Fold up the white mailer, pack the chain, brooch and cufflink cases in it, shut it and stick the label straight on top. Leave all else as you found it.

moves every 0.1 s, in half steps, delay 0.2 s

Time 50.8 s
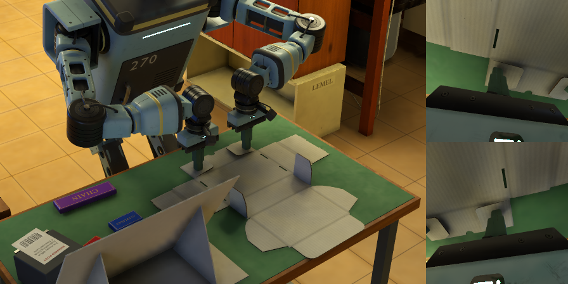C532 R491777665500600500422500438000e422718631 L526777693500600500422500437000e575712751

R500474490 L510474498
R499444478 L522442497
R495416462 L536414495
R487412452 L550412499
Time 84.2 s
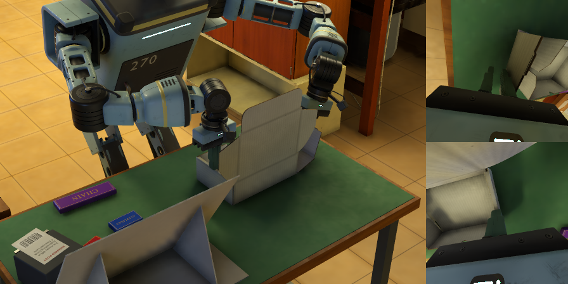C532 R503760642500600500422500437000e426707630 L566771693468591474429459443016e583715783

L463476471477502531500
L455476467479502527508
L451480463485500520500
L449482461494500510500e497502474
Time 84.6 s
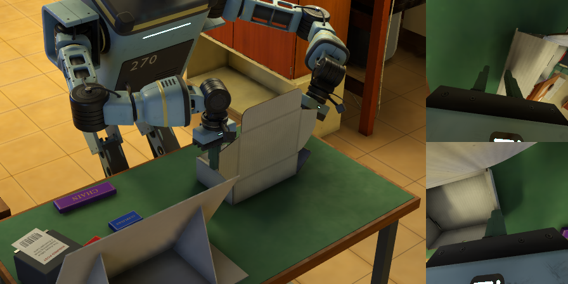C532 R503760642500600500422500437000e426707630 L560767688452578461439438451033e582719785

L451480463
L457480465
L469488473506500492500
L480496481512500482500
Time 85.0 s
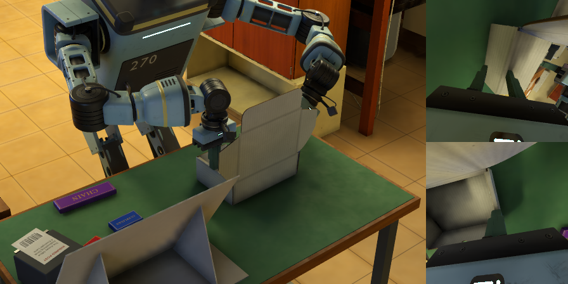C532 R503760642500600500422500437000e426707630 L550762680445571456445430455041e581720781

L488502488519500474500
L494508494523500471500
L498512496525500469500
L500514496527500467500
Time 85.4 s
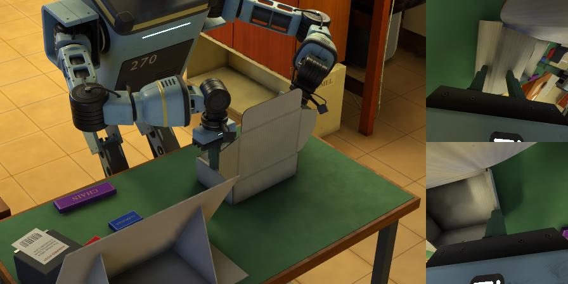C532 R503760642500600500422500437000e426707630 L545760676453580462438440450041e581716773

L500516496527500467500
L500516496525500467500
L502520496525500467500e478470437
L502522498525500469497
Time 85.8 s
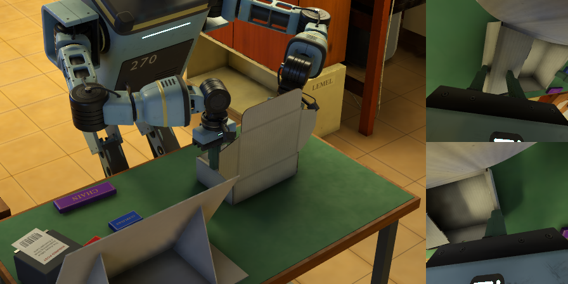C532 R503760642500600500422500437000e426707630 L544763675474594480426467441041e579710761

L502530498521500475500
L504540500515500480497
L504548502
L504546502502500498489
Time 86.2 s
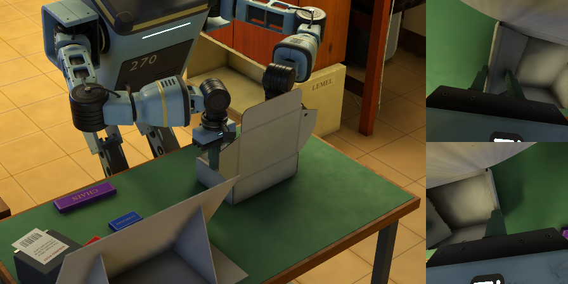C532 R503760642500600500422500437000e426707630 L544766675496600497422495438039e574705748

L506532504
L504518502500500502490
L508510504502500500490
L510508506502500500490
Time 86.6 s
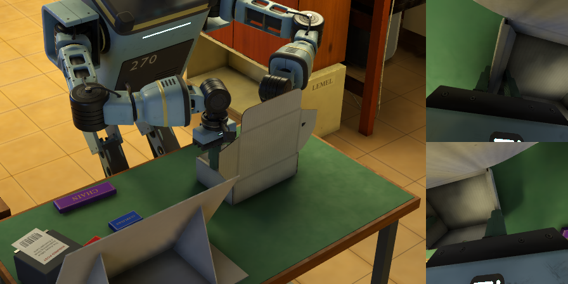C532 R503760642500600500422500437000e426707630 L545774676500600500422500437028e573708747

L512506508502500498490
L514506508504500498490
L512506508504500496490
L510506506504502496490
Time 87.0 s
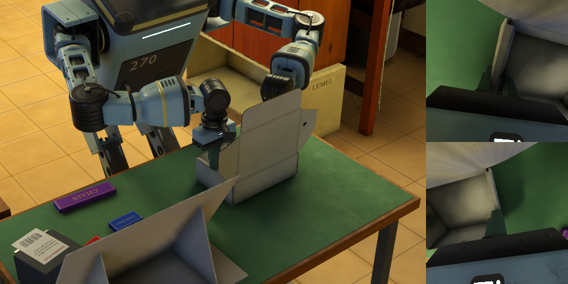C532 R503760642500600500422500437000e426707630 L546774676499600498422498437022e574708748

L508506506504502496491
L506508504504500496492
L506508504504500498493
L504508502502500498495
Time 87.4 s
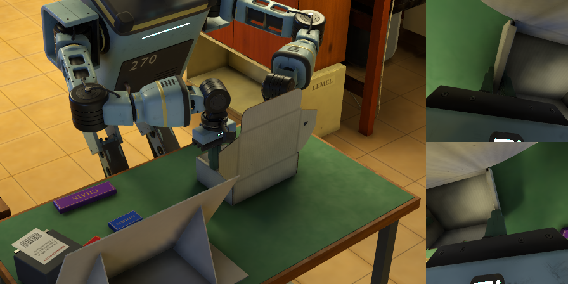C532 R503760642500600500422500437000e426707630 L547773677499600498422498437014e574708749

L502508500502500498495
L502516500502500500495
L500530500
L500530500502500500512
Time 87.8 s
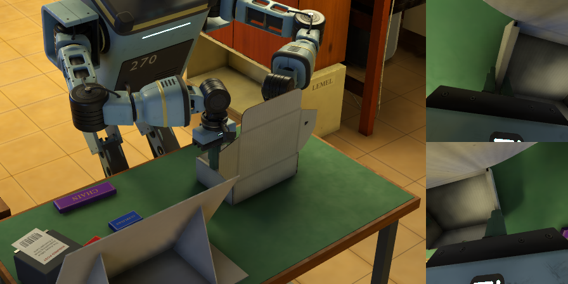C532 R503760642500600500422500437000e426707630 L547773677500600499422499437009e574708749

L500518500
L500476496500500500507
L500430496
L500416498
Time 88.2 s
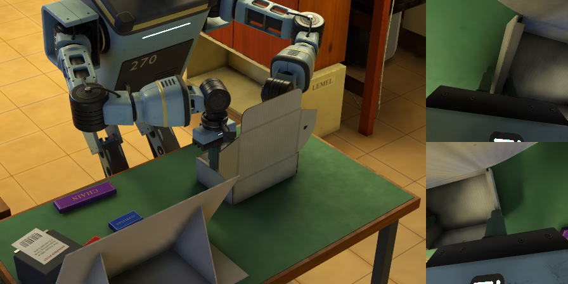C532 R503760642500600500422500437000e426707630 L547777678500600501422501437021e573709748

L502418498
L502442498
L500474498
hold
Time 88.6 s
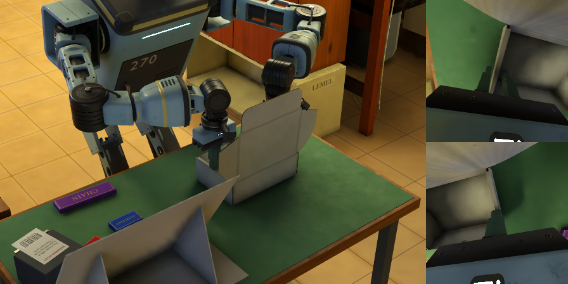C532 R503760642500600500422500437000e426707630 L547760677500600500422500437024e575702749

hold
L502502498500500500476
hold
hold
